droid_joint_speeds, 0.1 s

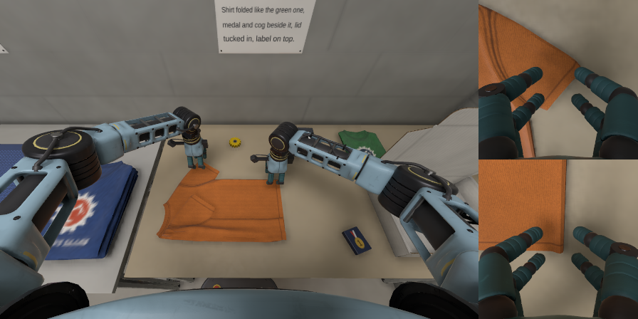R joints 56 29 -77 82 61 -81 51, 491 -129 50, 0 0 -100, 100 0 0, 33, tips 19 -25 131, 19 25 131, -19 25 131, -19 -25 131. L joints 74 23 -101 60 -94 67 39, 560 162 51, 0 -1 -100, 100 0 0, 35, tips 19 26 131, 19 -25 131, -19 -26 132, -19 25 131. Torso joints 781. Base. Head 0 54. Camera 128 0 670, 58 0 -81, 0 -100 0

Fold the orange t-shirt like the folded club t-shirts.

[-0.05, -0.07, -0.02, -0.17, 0.03, 0.03, -0.08, 0.76, 0.000, 0.049, -0.003, 0.000, -0.050, -0.010, 0.000, -0.050, -0.010, 0.000, 0.050, -0.010, -0.06, 0.02, -0.03, 0.04, -0.04, -0.07, 0.04, 0.69, 0.000, 0.000, 0.000, 0.000, 0.000, 0.000, 0.000, 0.000, 0.000, 0.000, 0.000, 0.000, 0.000, 0.000, 0.000, 0.00, 0.00, 0.00]
